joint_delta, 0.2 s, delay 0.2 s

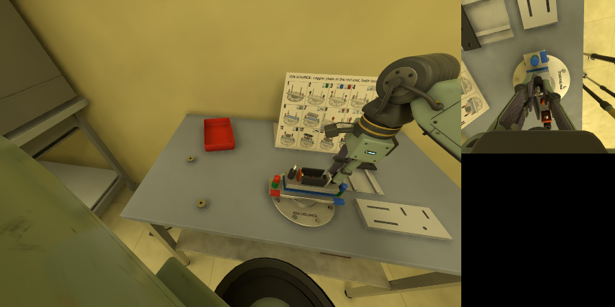R joints 71 107 -65 117 -63 103 -50, 602 -56 989, 0 0 -100, -98 -21 0, 15. Torso joints 597. Base. Head 33 45. Camera 224 44 1329, 59 39 -71, 55 -84 0

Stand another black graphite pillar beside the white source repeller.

R501496496505496496501496 B500500500 E499500
